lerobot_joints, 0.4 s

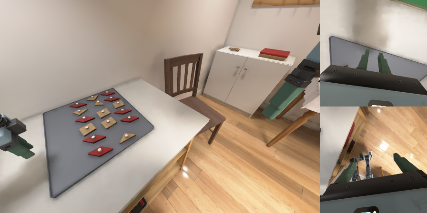R joints 152 58 -77 117 -58 114 -113, 385 -276 276, 0 0 -100, 0 -100 0, 110. L joints 128 88 -86 121 -86 96 -8, 397 438 82, 0 0 -100, 67 74 1, 27. Torso joints 293. Base. Head 0 41. Camera 232 1 422, 75 1 -66, 1 -100 0
{"right_j1.pos": 151.7, "right_j2.pos": 58.4, "right_j3.pos": -77.3, "right_j4.pos": 117.4, "right_j5.pos": -58.4, "right_j6.pos": 113.8, "right_j7.pos": -112.6, "right_grip.pos": 100, "left_j1.pos": 128.3, "left_j2.pos": 87.6, "left_j3.pos": -86.3, "left_j4.pos": 121.4, "left_j5.pos": -86.1, "left_j6.pos": 96.4, "left_j7.pos": -8.3, "left_grip.pos": 24, "t1.pos": 293.4, "forward.pos": 0.0, "left.pos": 0.0, "turn_left.pos": 0.0, "pan.pos": 0.5, "tilt.pos": 41.2}

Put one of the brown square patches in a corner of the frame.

{"right_j1.pos": 151.8, "right_j2.pos": 58.5, "right_j3.pos": -77.2, "right_j4.pos": 117.3, "right_j5.pos": -58.3, "right_j6.pos": 113.8, "right_j7.pos": -112.6, "right_grip.pos": 100, "left_j1.pos": 129.7, "left_j2.pos": 70.3, "left_j3.pos": -89.0, "left_j4.pos": 113.3, "left_j5.pos": -86.2, "left_j6.pos": 94.7, "left_j7.pos": 0.7, "left_grip.pos": 24, "t1.pos": 292.6, "forward.pos": 0.0, "left.pos": -0.1, "turn_left.pos": 0.0, "pan.pos": 0.5, "tilt.pos": 41.2}
